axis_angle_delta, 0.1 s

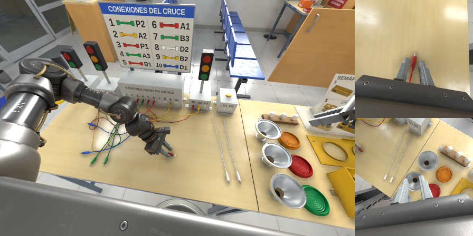R 441 -375 296, 30 30 -91, 71 -71 0, 26. L 382 95 26, -7 -54 -84, -99 12 1, 25. Base. Camera 126 11 617, 62 10 -78, 16 -99 0

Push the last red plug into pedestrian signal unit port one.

right position: 0.0 0.1 0.1
left position: -0.1 0.0 -0.9; rotation: 0.20 -0.98 0.08 0.5
base: 0.0 0.0 0.0
